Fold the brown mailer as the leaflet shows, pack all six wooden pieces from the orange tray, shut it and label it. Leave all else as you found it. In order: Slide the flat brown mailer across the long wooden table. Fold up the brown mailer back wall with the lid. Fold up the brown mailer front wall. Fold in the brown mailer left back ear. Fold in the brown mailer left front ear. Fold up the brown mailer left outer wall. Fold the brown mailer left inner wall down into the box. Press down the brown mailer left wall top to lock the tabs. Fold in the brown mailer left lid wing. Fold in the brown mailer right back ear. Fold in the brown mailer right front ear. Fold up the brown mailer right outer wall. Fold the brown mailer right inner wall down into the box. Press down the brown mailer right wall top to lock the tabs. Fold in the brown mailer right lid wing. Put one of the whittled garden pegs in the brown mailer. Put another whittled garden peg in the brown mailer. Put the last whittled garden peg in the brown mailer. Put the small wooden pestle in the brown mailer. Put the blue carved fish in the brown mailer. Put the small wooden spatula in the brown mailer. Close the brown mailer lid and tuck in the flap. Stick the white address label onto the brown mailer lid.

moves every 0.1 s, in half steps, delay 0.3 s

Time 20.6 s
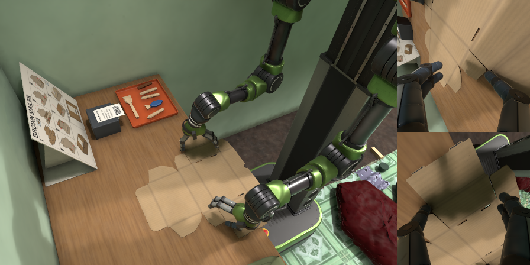C549 R511745451523597501597477505126t500428645i512572647m488572647e580699507 L530741375441571539558571460078t500549646i512453647m488453647e625698406

R466504481 L464502482 B483500500
R467504482 L465502483 B483500500
R467504482 L465502483 B484500500
R467504482 L467502485 B484500500
R471504484 L469502485 B486500500
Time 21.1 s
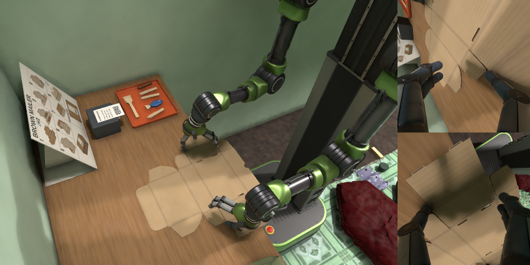C549 R511745451523597501597477505126t500428646i512572647m488572647e582698506 L530741375441571539558571460078t500549646i512453647m488453647e625697405

R472504486t500504502 L472502486 B487500500
R475504486 L473502487 B488500500
R477506489 L477502489 B489500500
R483506490 L481502491 B491500500
R485506493 L485502493t500505499 B493500500
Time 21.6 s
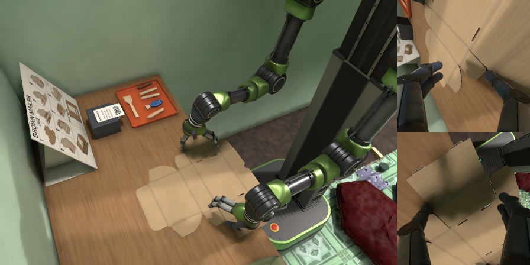C549 R511745451523597501597477505126t500428646i512572647m488572647e582697505 L530741375442571540559571460079t500549646i512453647m488453647e626695405

R489506496t500503501 L489504496 B495500500
R493506498 L493504498
Rt500502500 L496502498
Rt500501500 L497502500
hold
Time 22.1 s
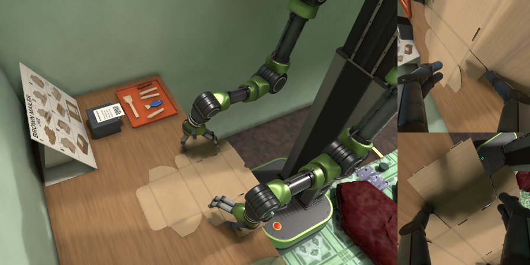C549 R511745451523597501597477505125t500429647i512572647m488572647e582697505 L530741375442571540559571460079t500549645i512453647m488453647e625694405

Rt500499500 Lt500504500
hold
Rt500498499
Rt500498499 Lt500504501
Rt500497499
hold
Rt500497499 Lt500504500
Rt500496499
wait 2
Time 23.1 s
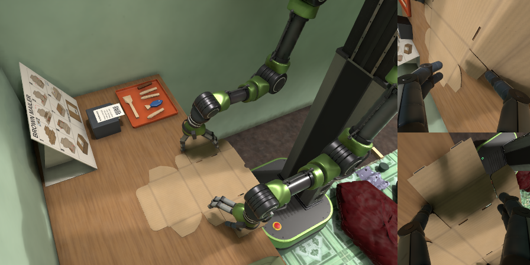C549 R511745451523597501597477505126t500428646i512572647m488572647e582697505 L530741374442571539559570460079t500549646i512453647m488453647e625694404

R496476498500500500500 L495492494t500504500
R497456492500498503500t500497499 L491484484501502502500
R510448483495490514500t500498499 L486478478502502503500t500503500
R533458473493482525500t500501500 L484478475505504506500t500499500
R552474469489476533500 L478484474508508511500t500497500
R559482466490474537500 L470490470511512514500
R560488463489474538500t500501500 L466496468513514518500
R557490463489474538500 L459500465514514519500
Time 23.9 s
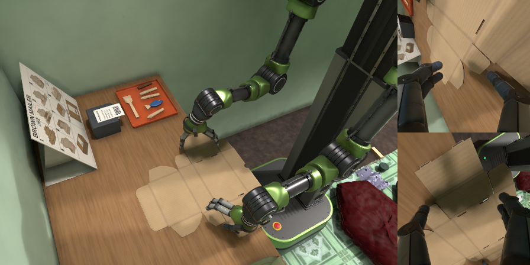C549 R512739448515599500598485511126t500426645i512572647m488572647e587698507 L527738371441569541557572461081t500552646i512453647m488453647e622693401

R557492463487474537500 L459502465516514518500
R558492464487472537500 L461502467516514518500
R559492466488472538500 L461502467514514519500
R559494466488474538500 L461502467514514519500
R562504459488476534500 L461502467514514519500
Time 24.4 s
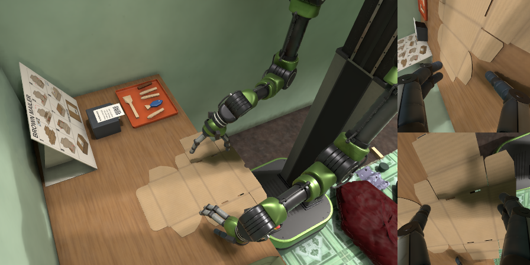C549 R523736440488599494595513529126t500427645i512572647m488572647e599699518 L519738365438557554544582464079t500549646i512453647m488453647e614687392

R562518456490480527500 L462500469513514518500
R555534457 L473500477509510513500
R544542462496494508500
R528544474
R516538488
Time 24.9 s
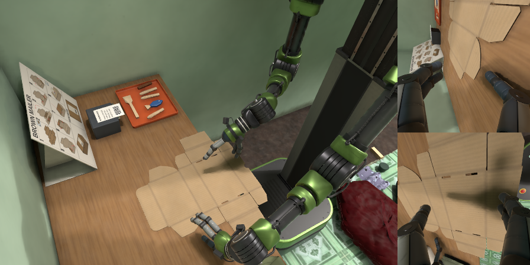C549 R535737431467593483583537542126t500427645i512572647m488572647e602698527 L511738358438543566530590469079t500549646i512453647m488453647e604677380

R508526497
hold
hold
hold
hold
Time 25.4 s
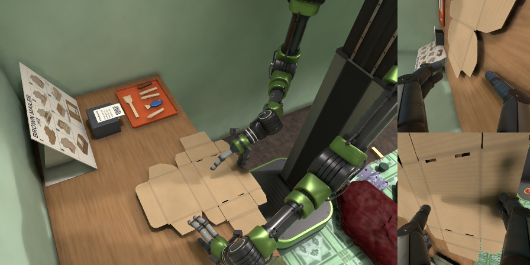C549 R539744427465592482581539543126t500427645i512571647m488571647e601698527 L510738357438541567527591470079t500549646i512453647m488453647e603676379

hold
hold
R498498501
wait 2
R500500500
hold
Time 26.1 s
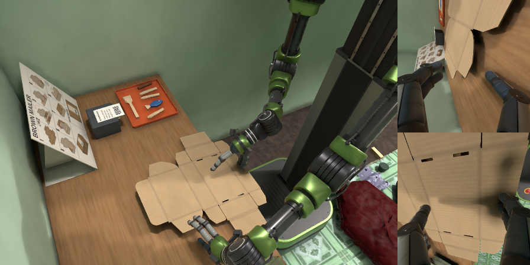C549 R539744427466592482582539543126t500427645i512572646m488572646e601698526 L510738357438541567528591470079t500549646i512453647m488453647e603676379

hold
hold
L487498527
L475496553502498503500
Ri500499501m500500501 L464496576509498508500
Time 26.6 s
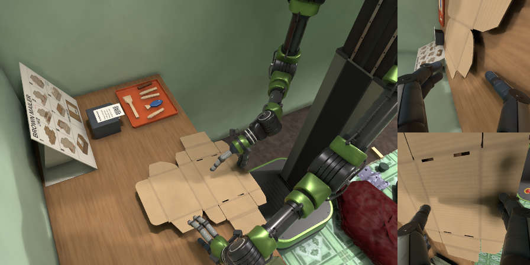C549 R539744427466592482582539543126t500427645i512572646m488572646e601698526 L510738357438541567528591470079t500549646i512453647m488453647e603676379

L462496583516498515500
L464496579525500524500
Rm500499500 L469496573530500527500
Ri500500499 L480498550524500522500
R501498502
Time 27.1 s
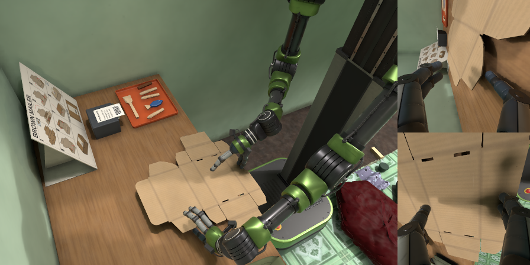C549 R539744427466592482582539543126t500427645i512571647m488572647e601698526 L504737368436534569523594475079t500549646i512453647m488453647e602678385

R505486504 L498496511505500506500
R513474508 L501498504
R530474517
R545484527 Lt500499500
R546506528
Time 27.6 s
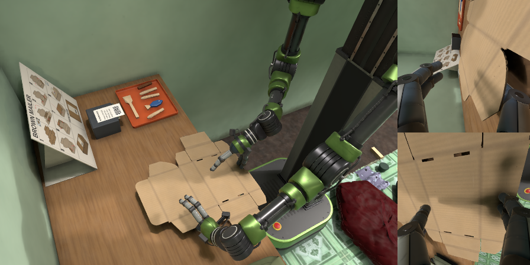C549 R539744427466592482582539543126t500427645i512571646m488571647e601698527 L501737376433518572512598487079t500549646i512453647m488453647e602678385

R539522523
R523538515
R509548506 Lt500499499
R492550503
R484548502
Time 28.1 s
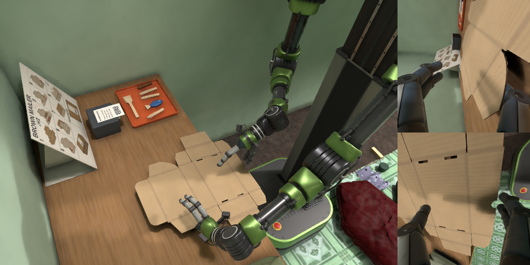C549 R547743431465592482581539543126t500427645i512571646m488571647e602697533 L501737376433517572512598487079t500549646i512453647m488453647e601678385

R478542504
R478538504
R485534503
R492528503
Lt500500501
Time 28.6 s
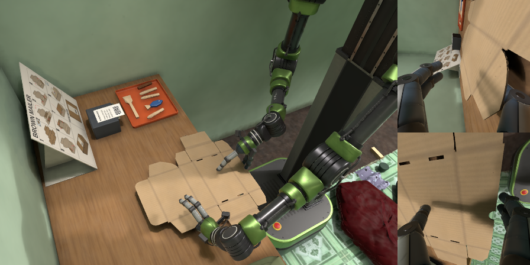C549 R545753432465592482581539543126t500427645i512571646m488571647e602697532 L500737376433517572512598487078t500548645i512453647m488453647e601678385

R500512503
Rt500502501
hold
Rt500503502
hold
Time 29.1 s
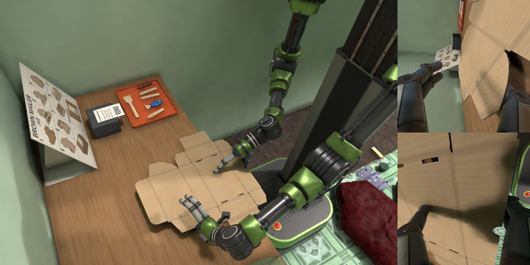C549 R543756432464591481581540543126t500425644i512571646m488571647e602697531 L501737376433517572512599487079t500550646i512453647m488453647e601678385

R501508502t500504502
R500512503 Lt500498500
R500516503t500505502
R500518503
R501518502t500506502 Lt500498500
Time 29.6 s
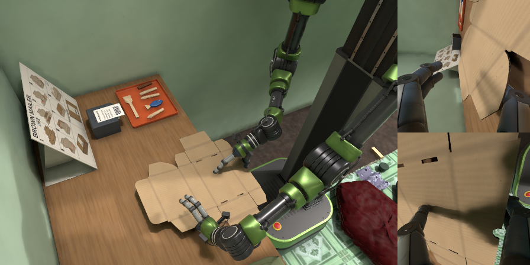C549 R543757432464591481581541542126t500425645i512571646m488571647e602697531 L501737376433517572512599487079t500550646i512453647m488453647e601678385

R501518504
R500518503t500508503
R500516503 Lt500498500
Rt500510504
Rt500511504
